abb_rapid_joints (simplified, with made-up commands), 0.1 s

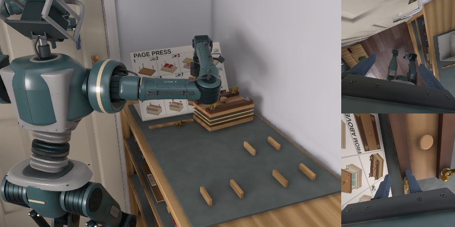R joints 69 75 -53 97 86 -106 68, 424 -444 126, 0 0 -100, -74 -67 0, 39. L joints 138 37 -107 100 -51 98 -120, 389 150 310, 0 0 -100, 0 -100 0, 110. Torso joints 370. Base. Camera -982 -743 708, 86 27 -43, 28 -96 -4
T_ROB_R: MoveAbsJ [68.7,74.7,-53.5,96.8,86.3,-106.1,67.7], v10, fine, tool0;
T_ROB_R: g_MoveTo 39.3;
T_ROB_L: MoveAbsJ [138.2,36.7,-106.5,99.7,-50.6,97.6,-119.9], v10, fine, tool0;
T_ROB_L: g_MoveTo 110.0;
Set_torso [370.2];
Set_base [0.0,0.0,0.0];

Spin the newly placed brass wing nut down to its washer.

T_ROB_R: MoveAbsJ [67.2,78.4,-53.0,100.9,88.2,-105.0,68.7], v200, fine, tool0;
T_ROB_R: g_MoveTo 39.7;
T_ROB_L: MoveAbsJ [138.3,36.7,-106.5,99.8,-50.6,97.6,-119.9], v10, fine, tool0;
Set_base [-0.2,-0.1,0.0];
